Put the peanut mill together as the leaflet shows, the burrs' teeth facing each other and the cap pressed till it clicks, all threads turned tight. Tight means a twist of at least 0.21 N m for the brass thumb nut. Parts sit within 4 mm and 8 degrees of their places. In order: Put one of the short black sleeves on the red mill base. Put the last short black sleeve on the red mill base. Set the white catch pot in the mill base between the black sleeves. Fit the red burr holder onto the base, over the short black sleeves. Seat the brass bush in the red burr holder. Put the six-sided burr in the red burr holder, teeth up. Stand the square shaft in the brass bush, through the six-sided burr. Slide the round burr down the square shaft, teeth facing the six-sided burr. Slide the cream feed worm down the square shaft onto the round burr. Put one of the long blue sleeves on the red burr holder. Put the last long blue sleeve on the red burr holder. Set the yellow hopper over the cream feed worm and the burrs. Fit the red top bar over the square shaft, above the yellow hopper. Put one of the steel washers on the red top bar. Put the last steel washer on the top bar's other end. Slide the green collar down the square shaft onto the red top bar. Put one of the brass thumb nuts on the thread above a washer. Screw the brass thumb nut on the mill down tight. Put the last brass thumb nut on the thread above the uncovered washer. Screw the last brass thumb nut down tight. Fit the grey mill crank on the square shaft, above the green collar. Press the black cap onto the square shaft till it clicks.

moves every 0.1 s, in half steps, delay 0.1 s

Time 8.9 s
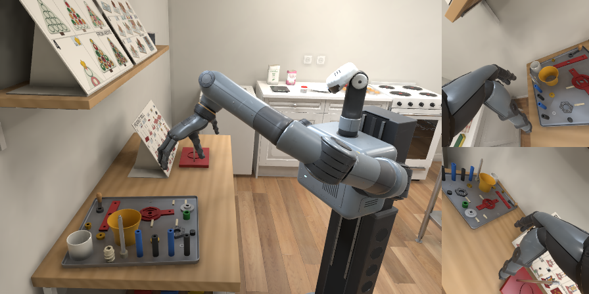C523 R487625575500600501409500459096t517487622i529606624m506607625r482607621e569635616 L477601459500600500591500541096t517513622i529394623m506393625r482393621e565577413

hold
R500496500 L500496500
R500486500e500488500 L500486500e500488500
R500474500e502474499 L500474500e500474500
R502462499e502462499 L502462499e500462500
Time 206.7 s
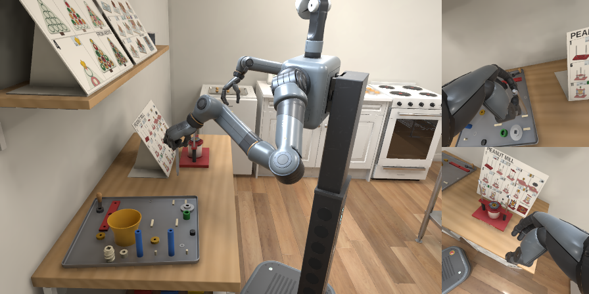C523 R520617678522594473402522497040t517518624i526575625m506575624r485575621e622578687 L463624532491594533595497532000t517467608i525445609m506455563r487458557e554608465

L518498545e515582615
L526496569e505560612
L537496595501502497500e496544604
L543494608e483526576
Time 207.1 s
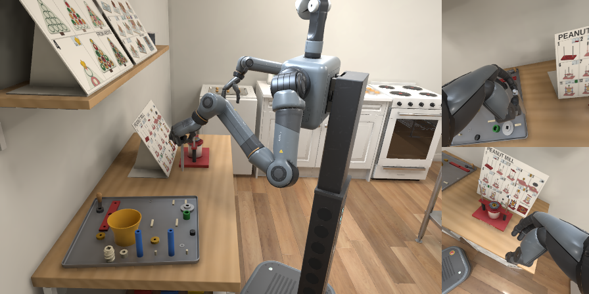C523 R520617678522594473402522497040t517518624i526575625m506575624r485575621e622578687 L467623542492594534595497532000t516467608i525445609m506455563r487458557e557627490

L544494609t504488495i499511493r500499499e471516556
L542494606e466512551
L542494606e466510559
L541494609501502497500e462504561
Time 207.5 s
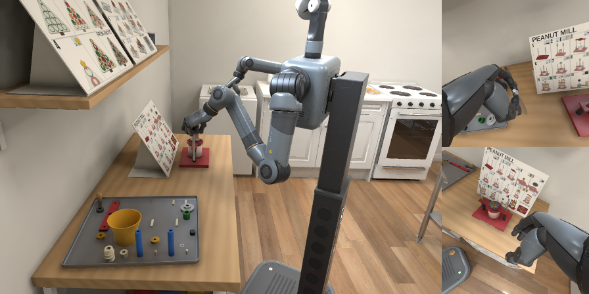C523 R521617678522594473402522497040t517518624i526575625m506575624r485575621e622578687 L477622566492594534595496532000t517467608i525445609m506455563r486457556e552631504

L539494610e457500564
L530494613e459498575
L514494614e464494586
L492494613502502496500e464486590
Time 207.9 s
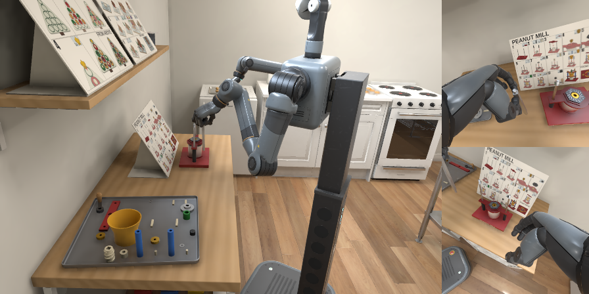C523 R521617678522594473402522497040t517518624i526575625m506575624r485575621e622578687 L485621591493594534595496531000t518467608i525445609m506455563r486457556e543631519

L475496612e461478590
L461496608e460470583
L453496604e458462577
L454496594e451458561
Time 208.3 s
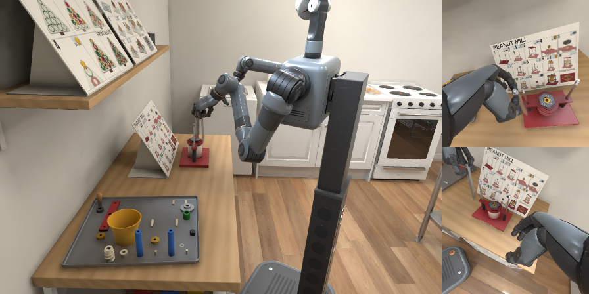C523 R521617678522594473402522497040t517518624i526575625m506575624r485575621e622578687 L481620616495594534595494531000t518467608i525445609m506455563r486457556e534626539

L460502581e440458539
L474516549e450472510
L486528516e470490486
L496522500e485498483
